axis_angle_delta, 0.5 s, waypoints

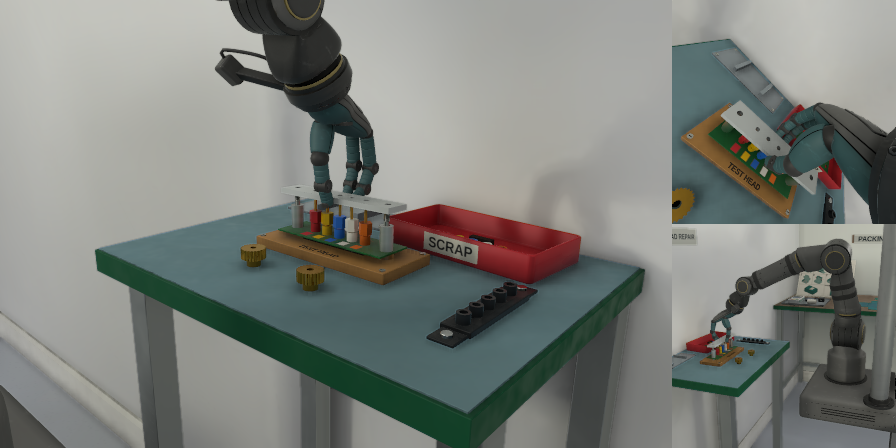R 494 82 68, -3 2 -100, 100 -1 -3, 25, tips 13 19 104, 20 57 106, 6 57 105. Base. Camera 39 -319 206, 72 64 -27, 67 -74 0

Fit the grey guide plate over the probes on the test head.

position: 0.0 0.0 -0.6; gripper: 1.1; thumb: 0.1 1.3 -0.3; index: -0.1 -0.7 -0.2; middle: 0.0 -0.6 -0.2
base: 0.0 0.0 0.0
